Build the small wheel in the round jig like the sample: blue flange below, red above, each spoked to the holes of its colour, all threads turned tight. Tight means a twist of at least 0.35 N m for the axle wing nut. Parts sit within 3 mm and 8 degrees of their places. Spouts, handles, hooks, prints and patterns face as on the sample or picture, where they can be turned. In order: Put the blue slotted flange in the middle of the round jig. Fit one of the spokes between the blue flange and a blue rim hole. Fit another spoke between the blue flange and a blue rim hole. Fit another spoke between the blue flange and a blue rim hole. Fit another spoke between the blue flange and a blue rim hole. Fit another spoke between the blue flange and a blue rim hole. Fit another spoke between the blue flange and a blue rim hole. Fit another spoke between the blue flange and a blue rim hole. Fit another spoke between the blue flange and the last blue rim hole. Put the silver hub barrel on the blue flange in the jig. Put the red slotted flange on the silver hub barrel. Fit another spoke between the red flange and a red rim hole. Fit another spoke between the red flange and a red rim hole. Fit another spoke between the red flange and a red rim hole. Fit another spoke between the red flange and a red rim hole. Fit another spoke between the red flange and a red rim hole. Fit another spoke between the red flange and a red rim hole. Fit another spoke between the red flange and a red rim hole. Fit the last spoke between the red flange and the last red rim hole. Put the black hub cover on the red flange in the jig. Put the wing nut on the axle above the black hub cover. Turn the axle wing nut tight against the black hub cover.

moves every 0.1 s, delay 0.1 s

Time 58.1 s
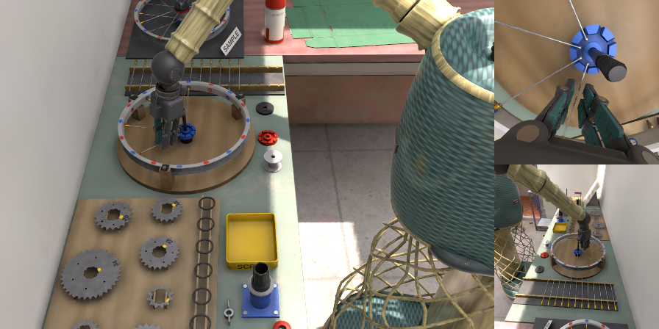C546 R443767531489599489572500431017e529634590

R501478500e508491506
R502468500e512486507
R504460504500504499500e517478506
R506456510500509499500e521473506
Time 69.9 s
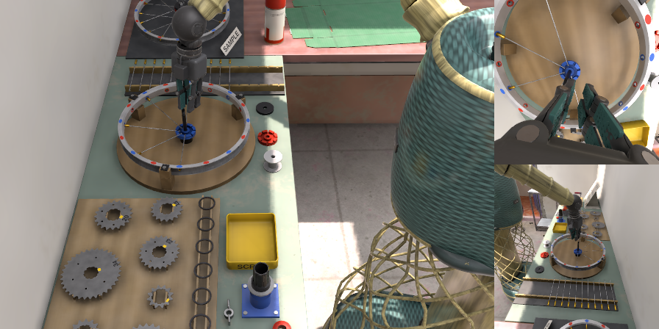C546 R461741543493599489583500443017e551620606

R514507541502543498500e513479495
R515508541501544497500e511480493
R514507541501544497500e508481490
R514508541501544497500e506484490
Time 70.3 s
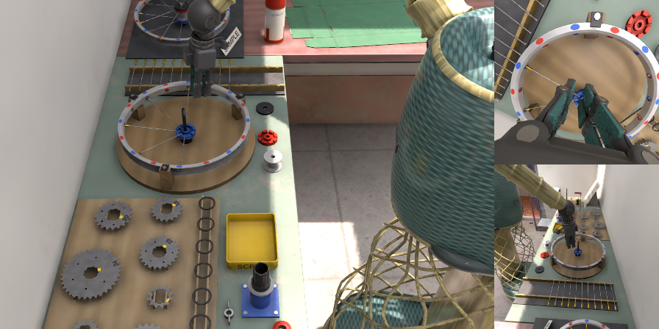C546 R469745564491600497522499402017e559610604

R514507541500543497500e505486490
R515508541500544497500e503488490
R514507541500544498500e502490492
R514507541500543498500e501492493
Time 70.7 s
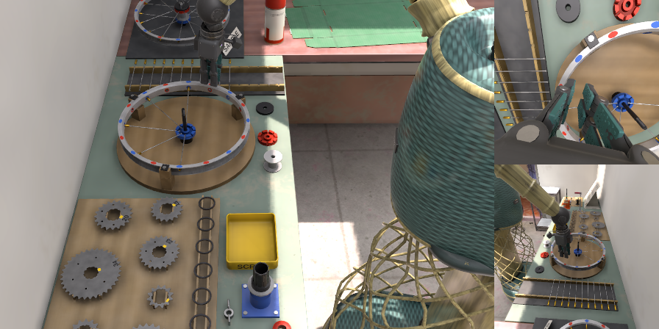C546 R475748582494600501457499410017e561605601

R515508541500544498500e500494494
R515510541499544498500
R513513539499541498500
R512517535499537499500
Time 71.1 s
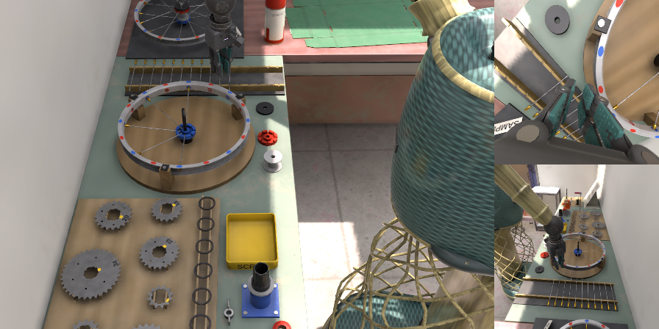C546 R481752601498600502410499456017e561604600

R510524527499529499500
R507529519500521499500e487516505
R505530511500513500500e486518504
R502525506500506500500e487515502
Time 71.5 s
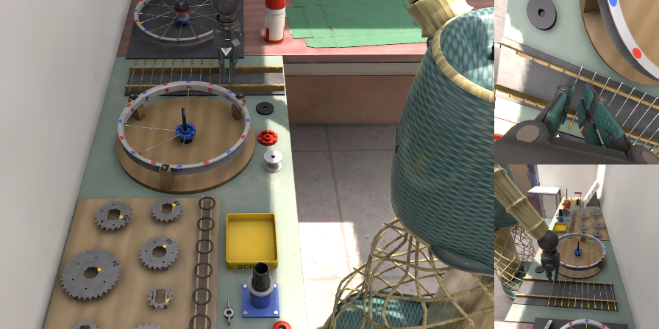C546 R485762611500600501400500493017e557608601

R501516501e491510501
R501508498
R500502498
R500500499
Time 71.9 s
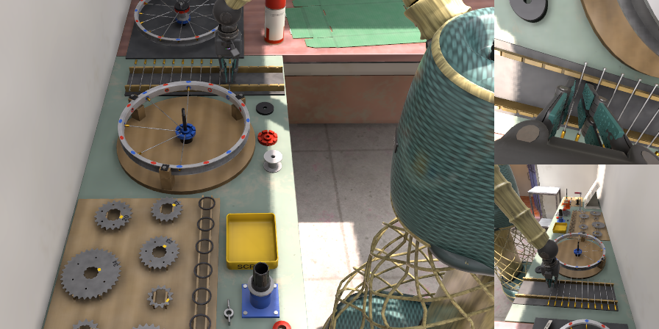C546 R485770613500600501400500498017e553613602

hold
hold
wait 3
R500503500
R500507501
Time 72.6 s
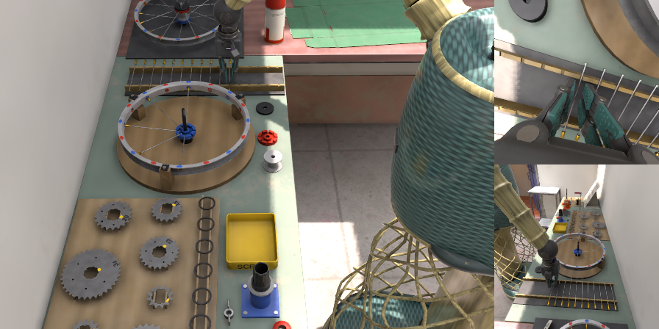C546 R485770613500600501400500498017e553613602

R500507501
R501506500
hold
R500500499
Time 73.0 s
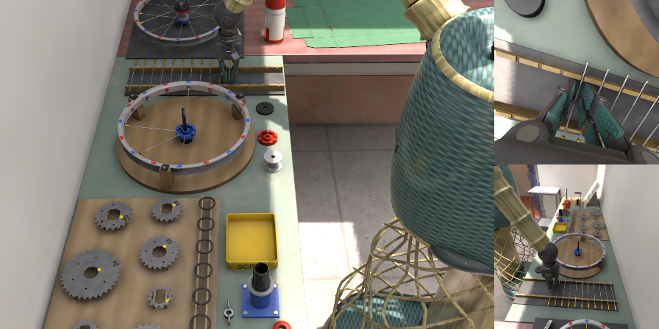C546 R485773613500600501400500498017e551615602

R500499499500500501483
hold
hold
hold
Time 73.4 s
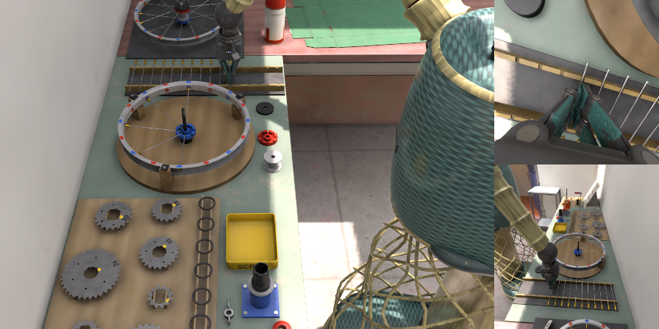C546 R485773613499600501400499498001e552615602

hold
hold
R500495500
R500489499
R499479498500498500500
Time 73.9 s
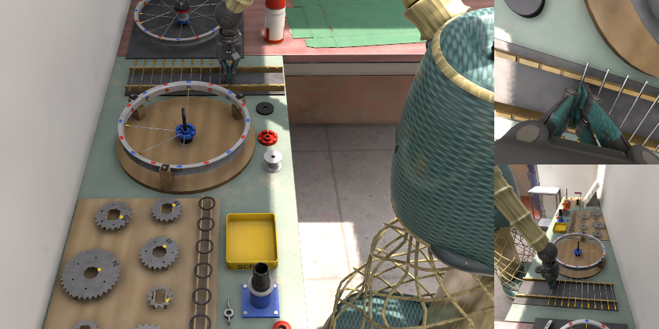C546 R485772613499600501400499498001e553614602

R499469495500495499500
R498463490501487500500e520480499
R497463484501479500500
R495470479500471500500
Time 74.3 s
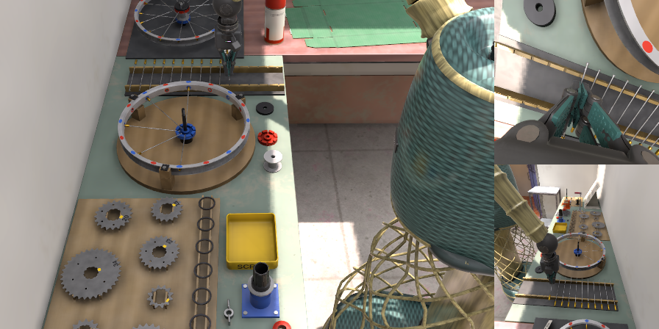C546 R485760611499600502401499488001e559607601

R494479474500464500500
R493488472501460500500e510502510
R492493470500458501500
R492496470500458501500
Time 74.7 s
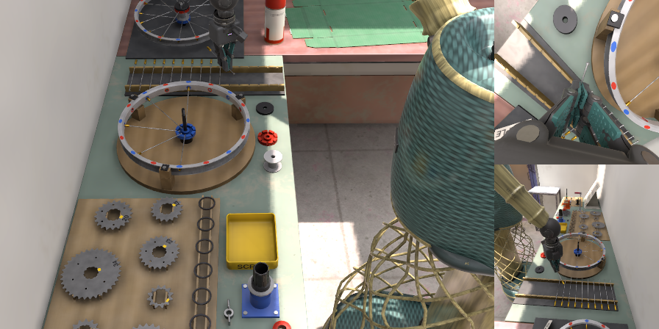C546 R482750599498600502425500434001e566605605

R493496470500457501500e503511512
R493496470500457501500e503513514
R493496469500457501500e502514514
R493496470499458501500
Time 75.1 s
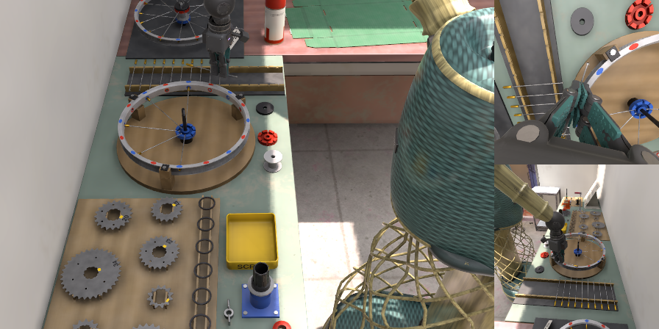C546 R479748586497600501481500402001e566610610

R493495470499458501500
R493496470499457501500e497515510
R493496469499457502500e495516509
R493496470499458501500e494515507
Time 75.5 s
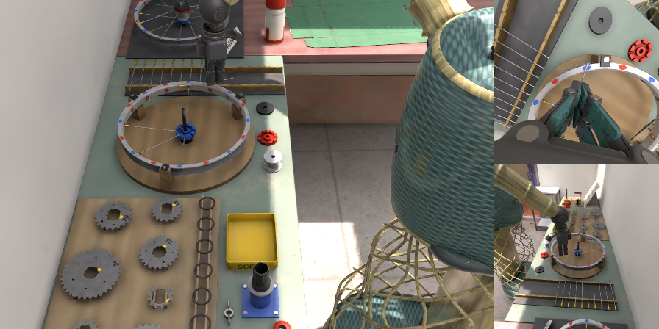C546 R476747573497600498545499411001e564616614

R493495471499458501500e492515505
R493496470499457501500e490516504
R493496470499458501500e488515502
R493496470499457501500e486514499
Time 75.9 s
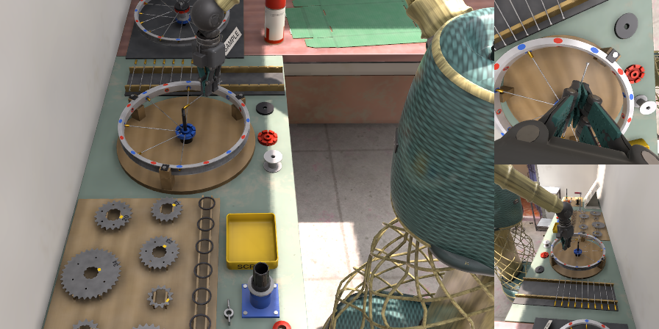C546 R473745560498600495590499456001e560623615

R493496470499457501500e485513497
R493497469499457501500e483514496
R493500471499459500500e482514494
R494508473499461500500e479516492
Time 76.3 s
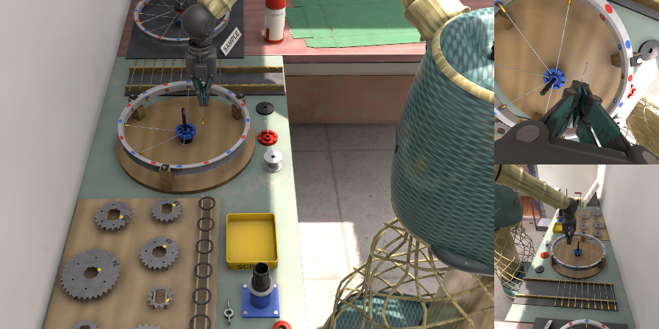C546 R469744546502600494598499519001e552628612

R494518476499465500500e478518492
R495528482499474500500e478520492
R498535487499483500500e481521493
R499535493499490501500e485519495
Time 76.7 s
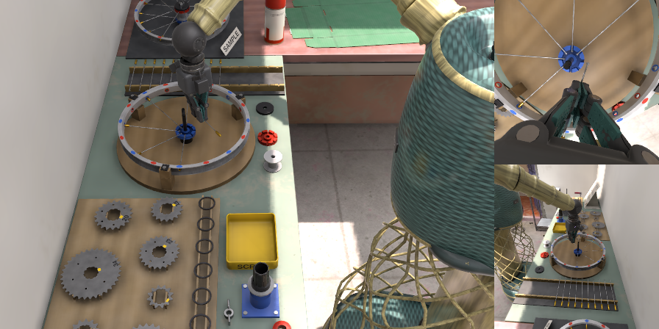C546 R467753537506600494579499561001e542637608

R499529498500496501500e489514497
R500518499e493509498
R501510499
hold
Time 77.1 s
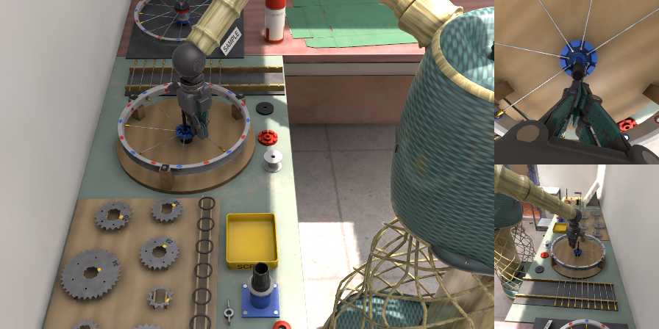C546 R467764536506600495575499566001e539641607

hold
hold
R500500500
hold
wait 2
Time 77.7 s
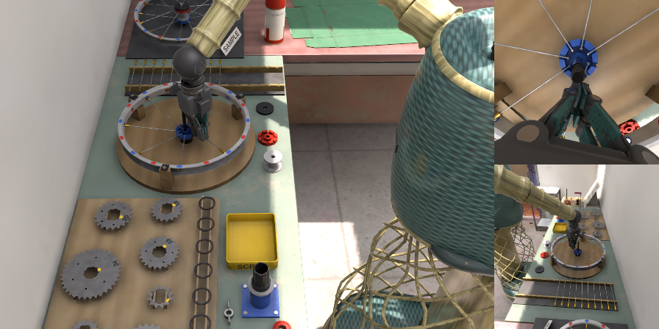C546 R467765536506600495575499566001e539641607

R501499499
R501500497500499500500
R502500495500498499500
R502500494499498499500
R502500495499498500500
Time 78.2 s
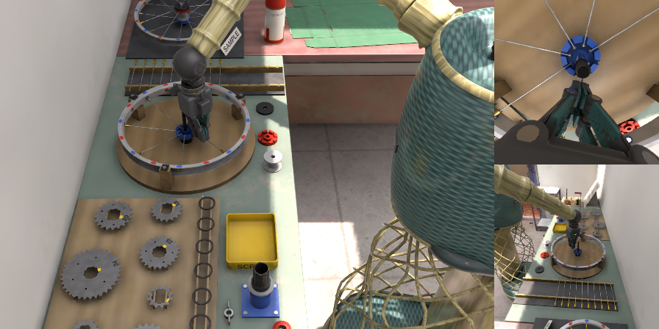C546 R468765534506600494574499568001e538642607

R502501495499497500500
R501500495499497499500
R501500495500497499500
R500501495499497499500
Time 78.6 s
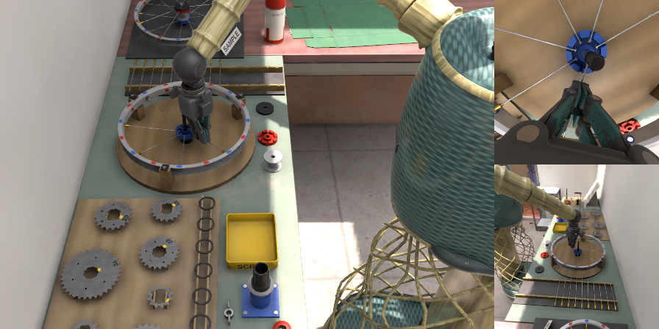C546 R468765532508600494571499571001e537642606

R500502496498498499500
R500503498498499498500
R500505500498500498500
R500504500498500498500
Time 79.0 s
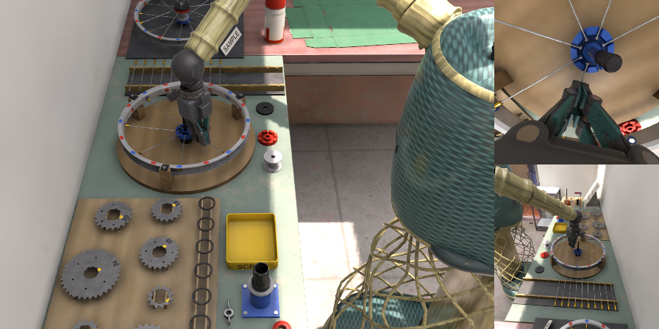C546 R468767531510599491569499572001e537645607

hold
hold
hold
R500500499501500500511
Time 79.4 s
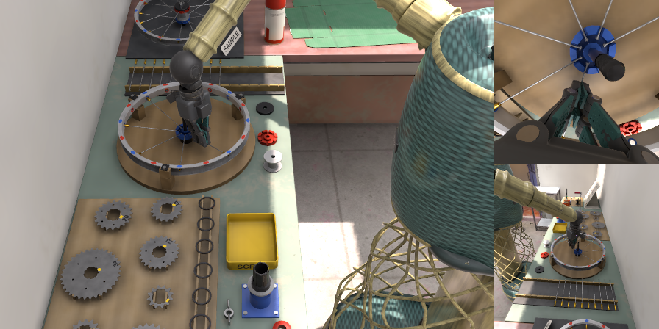C546 R468767531511599490569499572001e537646607

hold
R500500500500500500500
hold
hold
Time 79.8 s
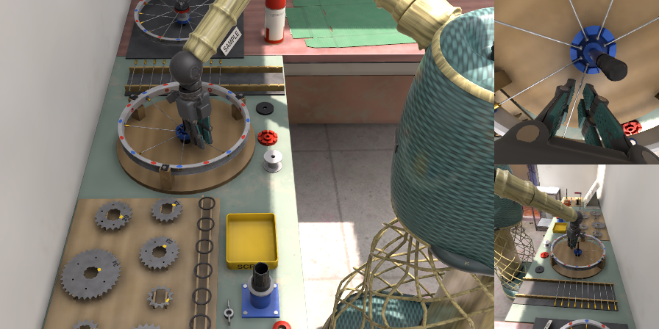C546 R468767531511599490569499572017e536645607

hold
R500496499
R500490500500501500500
R501482503500505500500
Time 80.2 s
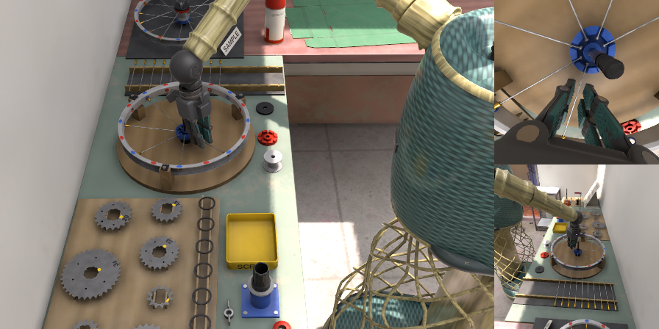C546 R468765531511599490570499572017e537644607

R501475507500511500500e514487508
R502475514501520500500e519485512
R503479520501529500500e522483513
R503487524501535500500e522483512
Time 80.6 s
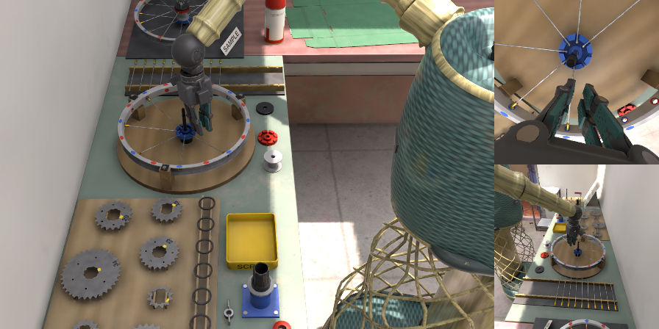C546 R469755537508599488588499548017e545638612

R503493527501539500500e521485510
R503497529502541500500e520484508
R503499529502541500500e517484505
R503499529502541500500e515483502
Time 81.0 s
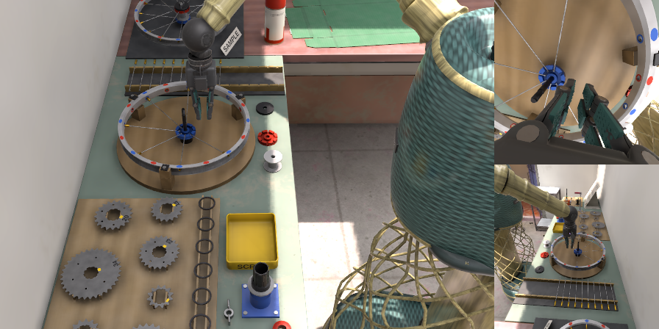C546 R470754550499599488599499490017e554631615

R503500528502541499500e513482499
R503500528501541499500e511482497
R503499529501542498500e509480494
R503499529502541498500e506480492
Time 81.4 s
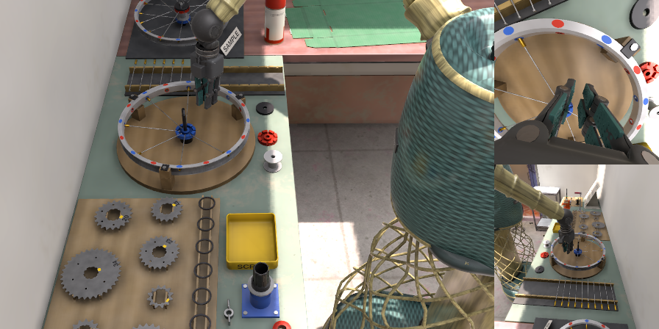C546 R471754562494599491579499439017e558625615

R503499529502541498500e505481490
R504499529501541498500e503481488
R504499529501542498500e502482487
R503499529501542498500e500483487
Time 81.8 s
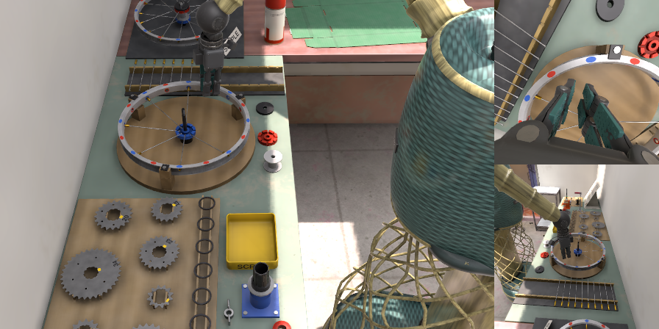C546 R473753577493600497519499402017e561615610

R504500529501541498500e498485487
R504499528500541498500e497486486
R504500529500542498500e497488486
R503499529500541498500e496491487
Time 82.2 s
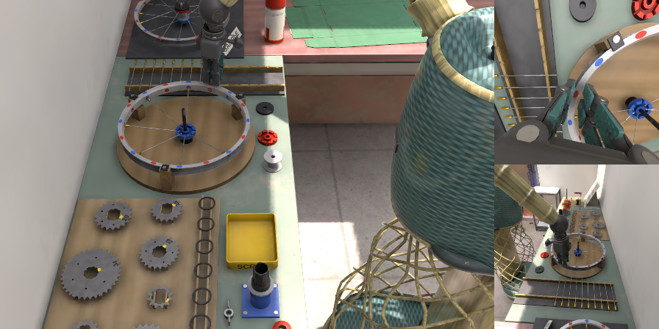C546 R474753590495600501457499410017e560609605

R503499529500541498500e496492489
R503500529500541498500e495493490
R504502528499541499500
R504506526499538499500
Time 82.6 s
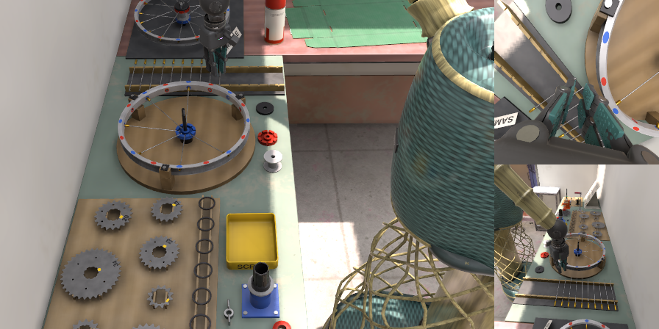C546 R476753603498600502412499452017e559607601

R504512524499535499500
R502521519500528499500e485511497
R501528514500519499500
R501529508500511500500
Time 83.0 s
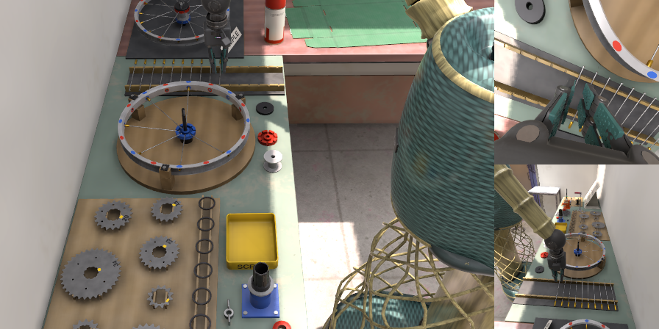C546 R477762612500600501400500493017e553611600

R501524503500505500500
R501516500
R501508499
hold
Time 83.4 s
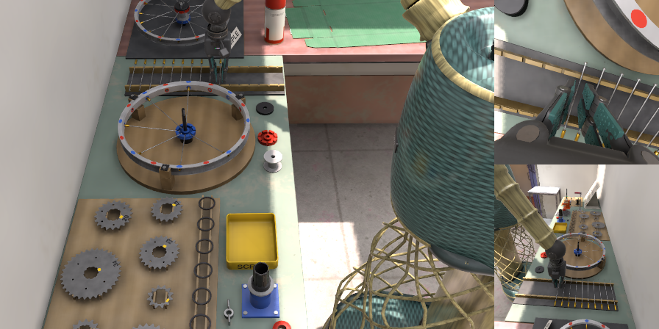C546 R477770613500600501400500498017e549616600

hold
hold
hold
R500500499
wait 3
R500503500
R500506500
